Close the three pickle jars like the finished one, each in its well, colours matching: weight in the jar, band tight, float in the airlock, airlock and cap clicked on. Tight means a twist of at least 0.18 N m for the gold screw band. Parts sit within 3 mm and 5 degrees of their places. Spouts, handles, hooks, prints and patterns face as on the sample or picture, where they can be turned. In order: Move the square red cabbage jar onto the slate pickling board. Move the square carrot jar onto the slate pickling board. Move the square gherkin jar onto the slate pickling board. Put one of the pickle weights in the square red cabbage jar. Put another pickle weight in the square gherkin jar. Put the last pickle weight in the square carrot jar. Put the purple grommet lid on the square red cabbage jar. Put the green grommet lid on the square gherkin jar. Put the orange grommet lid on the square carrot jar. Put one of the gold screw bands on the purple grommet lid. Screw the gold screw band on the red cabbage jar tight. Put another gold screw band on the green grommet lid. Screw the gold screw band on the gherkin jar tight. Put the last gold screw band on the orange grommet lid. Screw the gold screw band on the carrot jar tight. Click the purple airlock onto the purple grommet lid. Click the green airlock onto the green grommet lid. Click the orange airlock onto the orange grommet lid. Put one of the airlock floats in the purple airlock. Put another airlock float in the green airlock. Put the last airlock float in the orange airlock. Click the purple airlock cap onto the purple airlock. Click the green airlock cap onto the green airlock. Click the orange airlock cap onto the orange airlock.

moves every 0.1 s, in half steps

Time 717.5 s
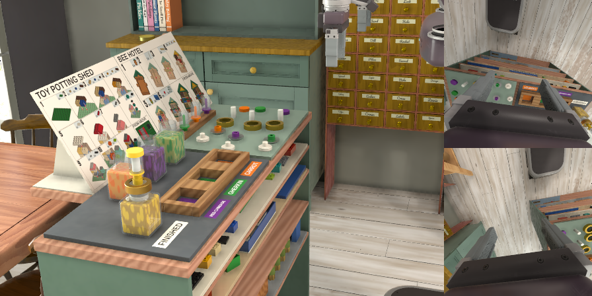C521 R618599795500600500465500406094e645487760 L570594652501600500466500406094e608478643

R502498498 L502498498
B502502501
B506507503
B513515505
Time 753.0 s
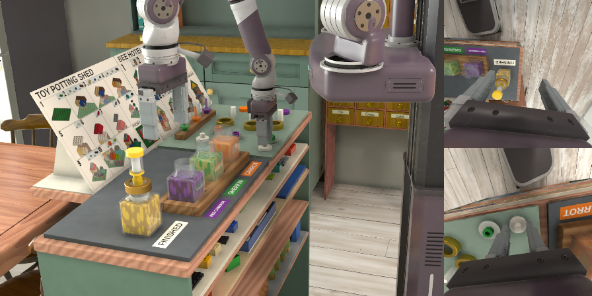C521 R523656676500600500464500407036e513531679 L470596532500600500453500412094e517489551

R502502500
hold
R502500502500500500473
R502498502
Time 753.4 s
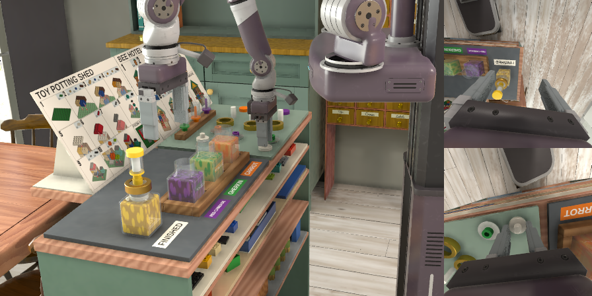C521 R523657676500600500464500407019e512531679 L470596532500600500453500412094e517489551

hold
hold
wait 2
R502484500
R500466496
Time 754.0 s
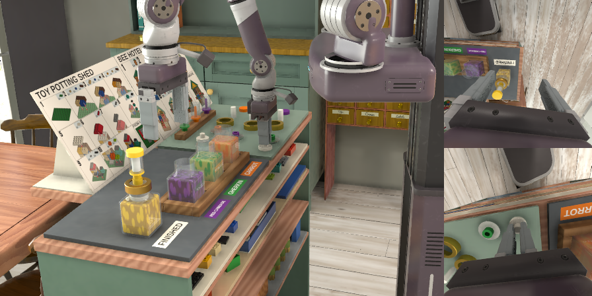C521 R523657676500600500464500407014e513530679 L470596532500600500453500412094e517489551

R487444477
R474428455
R462420434
R457424427
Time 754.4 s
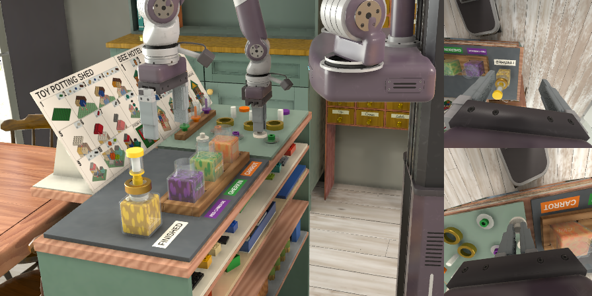C521 R519644670500600500464500407014e515516668 L470595533500600500453500412094e517489551

R454428423
R454432423
R450440418
R449456414
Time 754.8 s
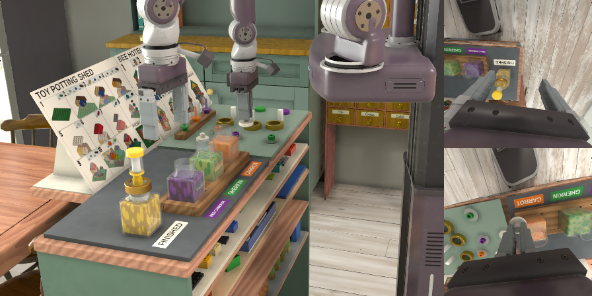C521 R508629652500600500464500407014e521503654 L470596532500600500453500412094e517489551

R444470404
R441482400
R441492400
R441496398
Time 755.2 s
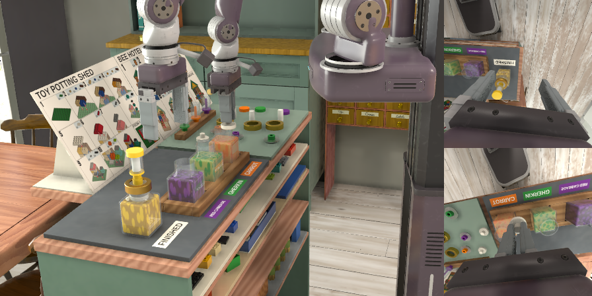C521 R496624632500600500464501407014e522503641 L470596532500600500453500412094e517489551

R441496400
R442496402
R441496400
R443498400
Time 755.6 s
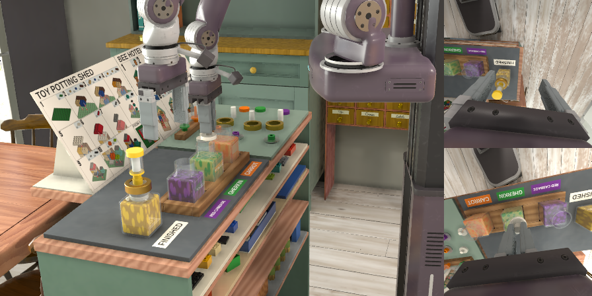C521 R484624611501600500464501407014e520511631 L470596532500600500453500412094e517489552

R444498402
R447502410
R459510430
R475516457
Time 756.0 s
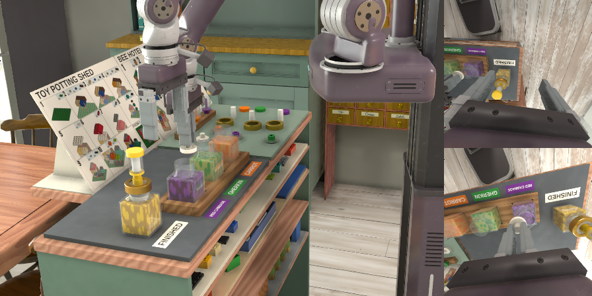C521 R473624593501600500464500407014e517522622 L470596532500600500453500412094e517489552

R489512479
hold
R502500502
hold
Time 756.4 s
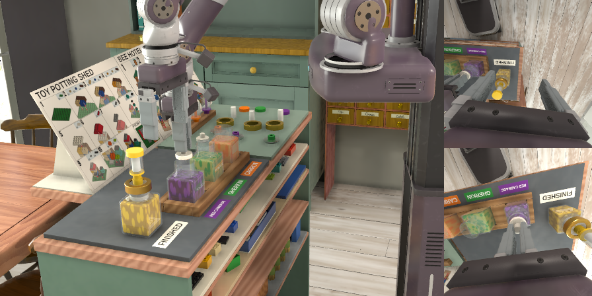C521 R471626590500600499464499407014e516526621 L470596532500600500453500412094e517489552

hold
hold
hold
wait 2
R502504502
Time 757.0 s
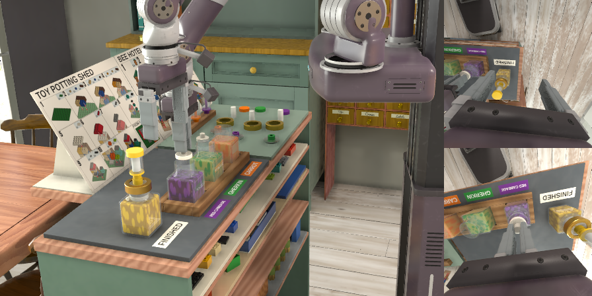C521 R471626590500600499464500407014e516526621 L470596532500600500453500412094e517489552

R502510500
R502518500
R502520500
R502524502
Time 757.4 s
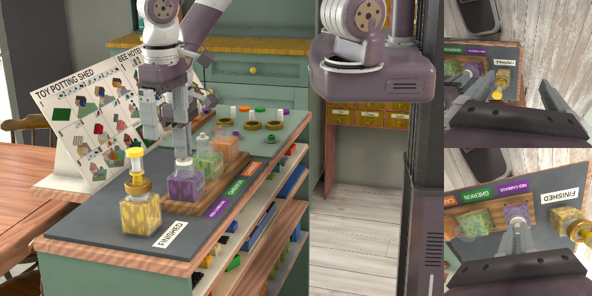C521 R471631590500600500464500407014e516529620 L470596532500600500453500412094e517489552

R502522502
hold
R502502502
hold
hold
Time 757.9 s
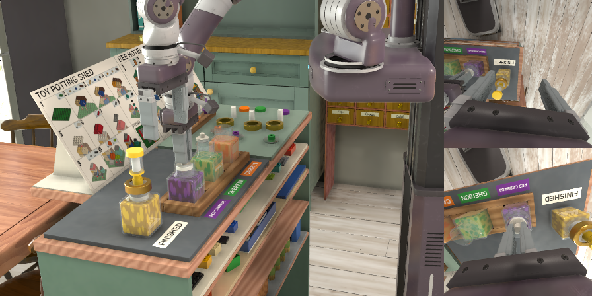C521 R471633590500600499464500407014e515531620 L470596532500600500453500412094e517489552

R502498502500500500514
hold
hold
hold
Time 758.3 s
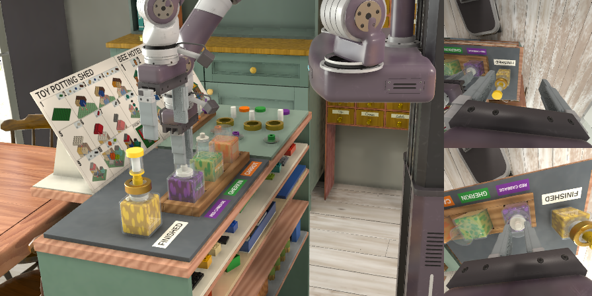C521 R471633590500600500464500407028e515531620 L470596532500600500453500412094e517489552

R502490502
R502476502
R509468521500500502508
R517468556
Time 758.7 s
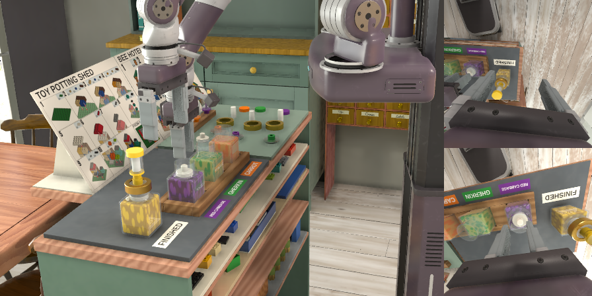C521 R472629593499600500464499407036e516527621 L470596532500600500453500412094e517489552

R524478584
R528490599
R531500605
R531502605
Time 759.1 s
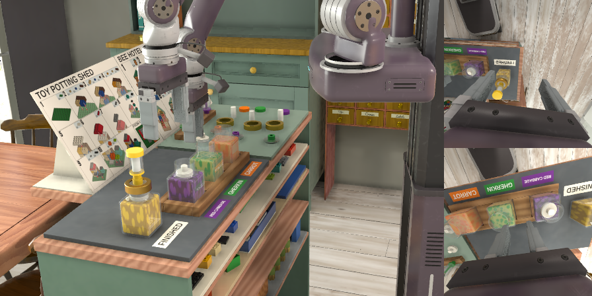C521 R477627613499600499464499407036e516516631 L470596533500600500453500412094e517489552

R531504605
R531502605
R531502605
R531504605502498498500
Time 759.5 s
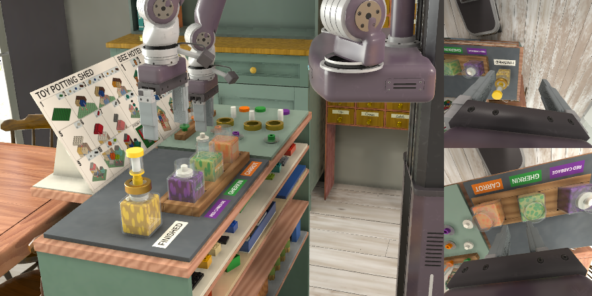C521 R482628631499600499464499407036e516510642 L470596532500600500453500412094e517489551

R531504605
R531504605
R531506605
R531514605
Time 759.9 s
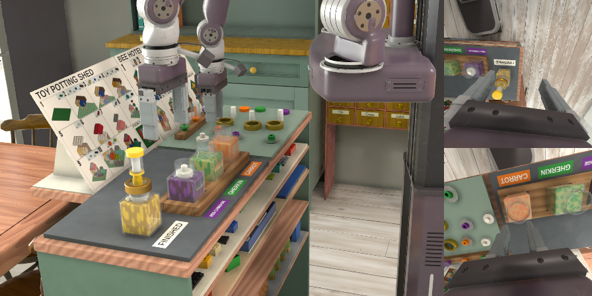C521 R489630655500600499465499406036e516508656 L470596532500600500453500412094e517489551

R528526599
R528544593
R524560584
R521570572
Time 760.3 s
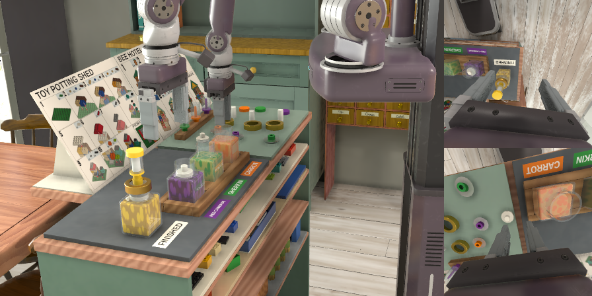C521 R494640673500600500465500406036e513514669 L470596532500600500453500412094e517489551

R517566556
R513556537
R506538519
hold
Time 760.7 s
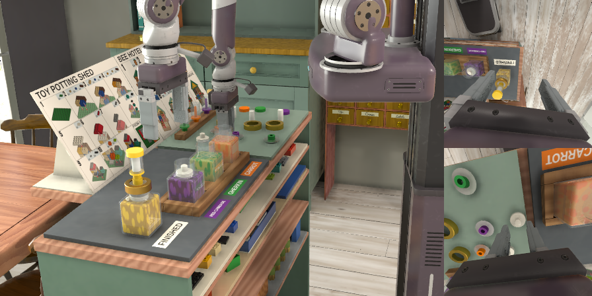C521 R496650680500600500465500406036e510524676 L470595533500600500453500412094e517489551

hold
hold
hold
R502500502
hold
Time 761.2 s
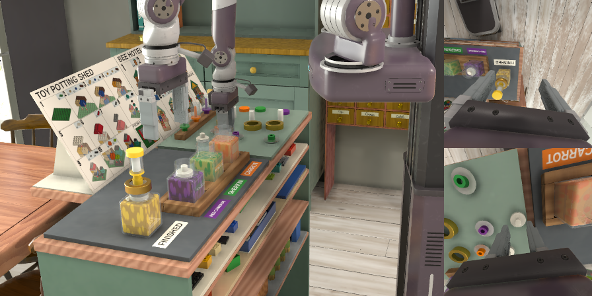C521 R496650680500600500465500407036e510525677 L470596532500600500453500412094e517489551

hold
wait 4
R502512500
R504526500
R504530500
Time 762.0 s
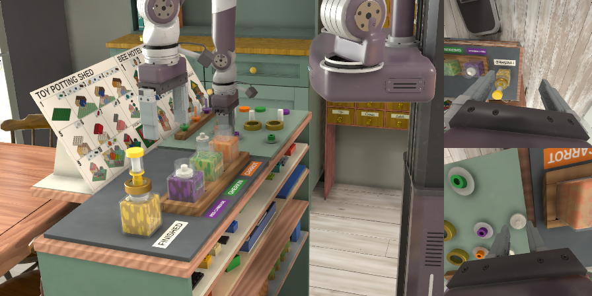C521 R496653680500600500465500406036e509527677 L470596532500600500453500412094e517489551

R504524500
R504514500
R502506500
hold
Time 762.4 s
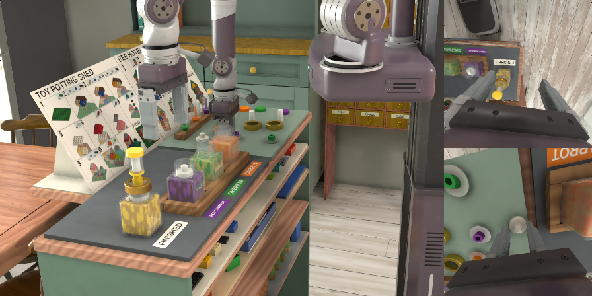C521 R496657680500600500465500407036e508531677 L470596532500600500453500412094e517489551

R502500500
R502500502498500500473
hold
R502498502
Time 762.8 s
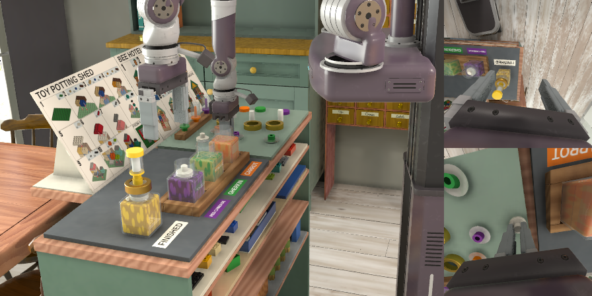C521 R496657680500600500464500407014e508531677 L470596532500600500453500412094e517489551

hold
hold
hold
R502484500
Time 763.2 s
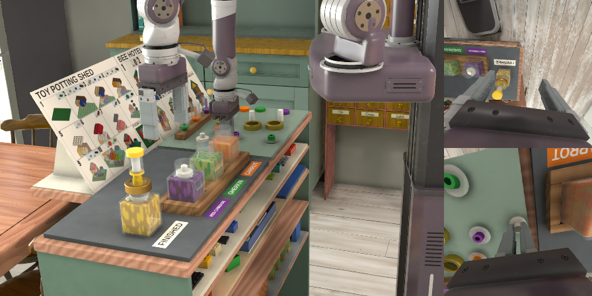C521 R496657680500600500465500406014e509531677 L470596532500600500453500412094e517489551

R501464496
R498436480
R491414463
R489402447
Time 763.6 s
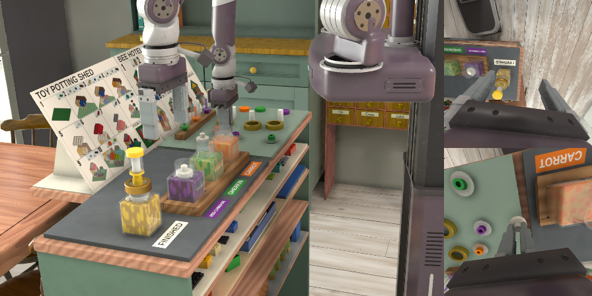C521 R495645676500600500464499407014e511520673 L470595533500600500453500412094e517489551

R488404435500500500500
R485414425
R482428416
R480452404
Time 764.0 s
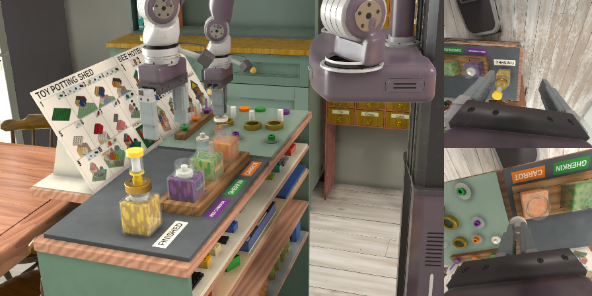C521 R492627660499600500464500407014e518505661 L470596532500600500453500412094e517489551

R477476394
R476490386
R476494384
R476496388
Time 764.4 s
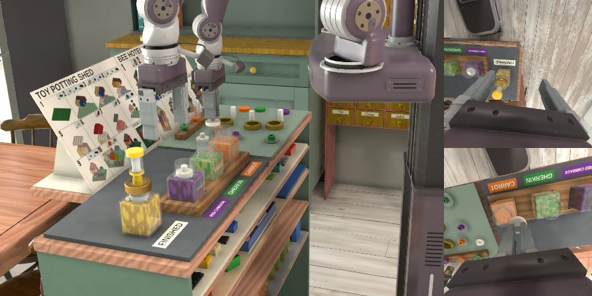C521 R486624638500600500464500407014e519505646 L470596532500600500453500412094e517489552

R479500394
R484510419500500500500
R492516449
R495514476
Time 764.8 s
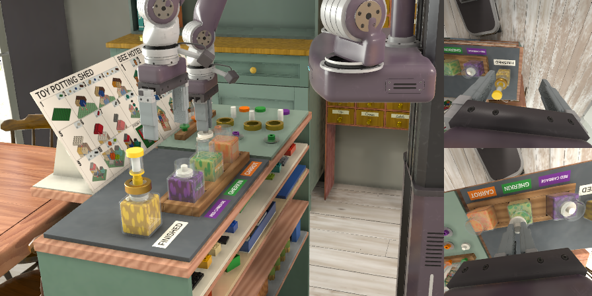C521 R483625620500600501464501407014e518510636 L470596532500600500453500412094e517489552

R499506494
hold
hold
hold
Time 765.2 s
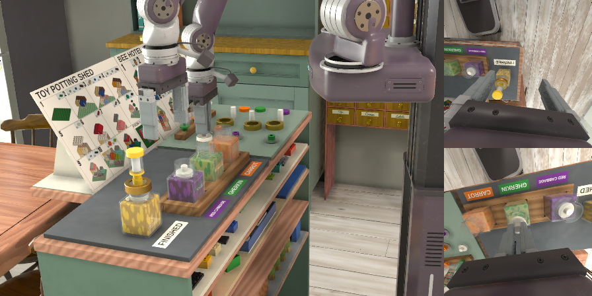C521 R482626619500600500464500407014e518511635 L470596532500600500453500412094e517489552

hold
hold
hold
R502504502
R502512504
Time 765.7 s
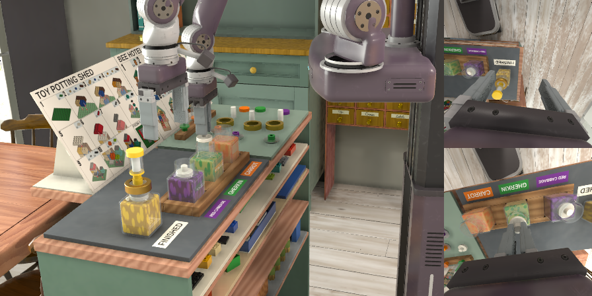C521 R482627619500600500464500407014e518512635 L470596532500600500453500412094e517489552

R502518504
R502522502
R502522502
R502522502
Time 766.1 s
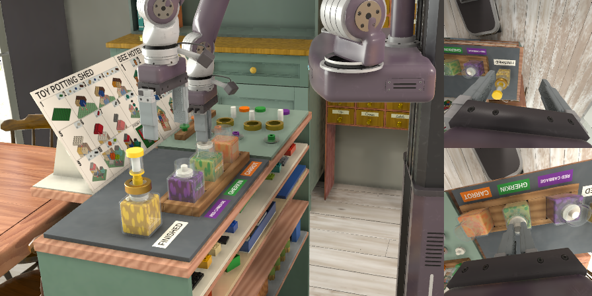C521 R482631619500600500464500407014e516515635 L470596532500600500453500412094e517489552

R502514502
hold
hold
R502498502498500500514
R502498502
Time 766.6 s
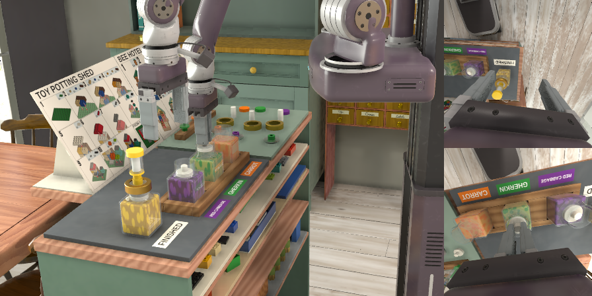C521 R482633619500600500464500407019e516517634 L470596532500600500453500412094e517489552

R502498502500500500500
hold
R502496502
R502484502
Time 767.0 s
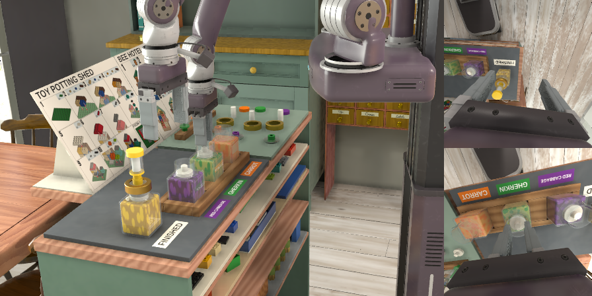C521 R482633619500600500464500407028e516517634 L470596532500600500453500412094e517489552

R503470508500500500508
R499468540
R496476579
R495490605
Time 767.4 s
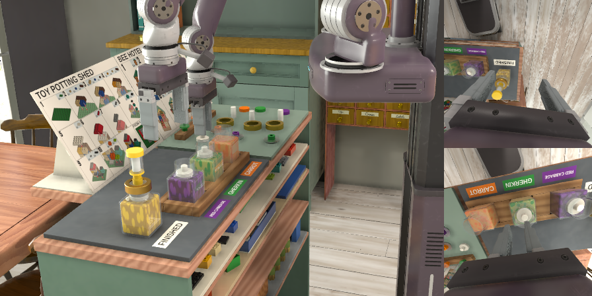C521 R482628624500600500464500407028e516512640 L470596532500600500453500412094e517489552

R494502614
R494510616
R494512614
R496518611
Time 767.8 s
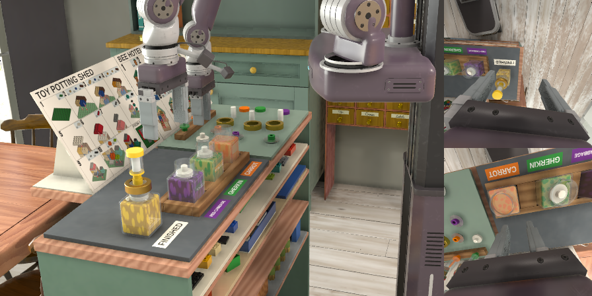C521 R480629650500600499464500407036e513511655 L470596533500600500453500412094e517489551

R494524614
R494532612
R494538612
R493542610500500502500
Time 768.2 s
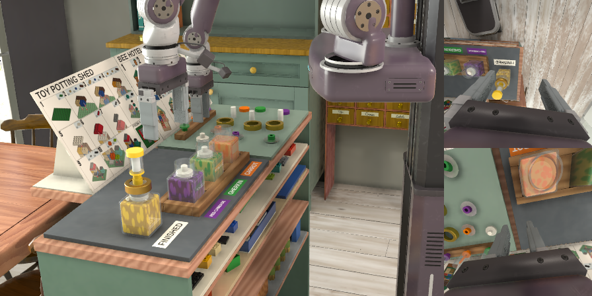C521 R478636673500600500464500407036e510517670 L470596532500600500453500412094e517489551

R495542605
R495544603
R494544597
R497542575
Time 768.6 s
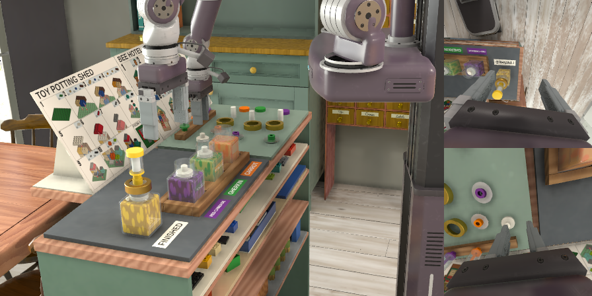C521 R477645694500600499464499407036e509526685 L470595533500600500453500412094e517489551

R500536546
R499522522
hold
hold
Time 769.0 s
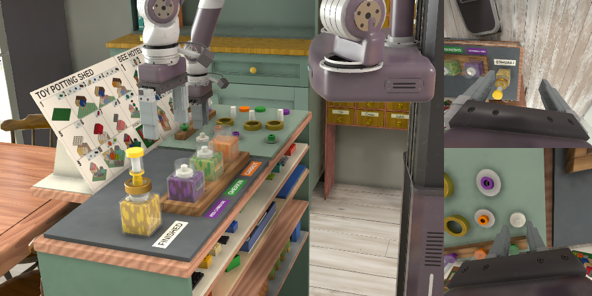C521 R477650701500600499464499407036e509532689 L470595533500600500453500412094e517489551

R502498500
hold
hold
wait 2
R504512500
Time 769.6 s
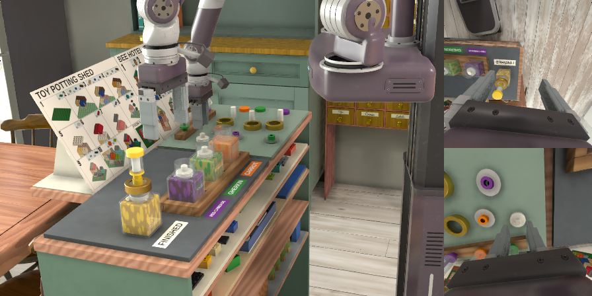C521 R477650701500600500464500407036e509532689 L470595533500600500453500412094e517489551

R504524501
R504530501
R504524500
R504516500
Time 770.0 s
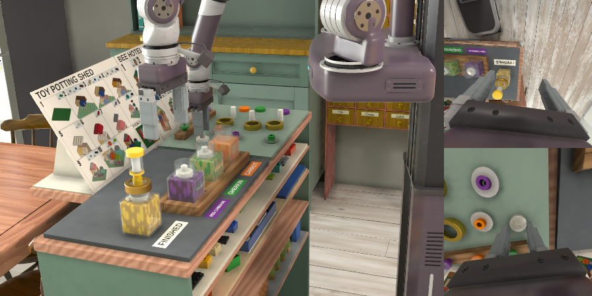C521 R477655701500600500464500407036e508537689 L470595533500600500453500412094e517489551

R504508500
hold
hold
R502498500500500500473
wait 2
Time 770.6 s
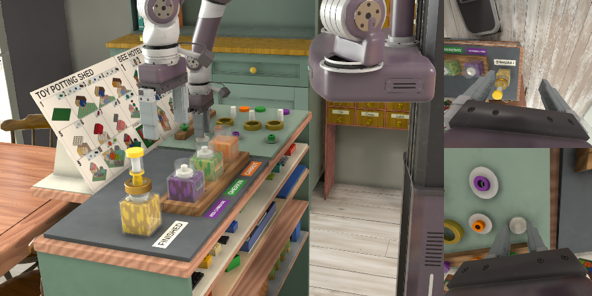C521 R477657700500600500464500407036e508538689 L470595533500600500453500412094e517489551

hold
hold
hold
hold
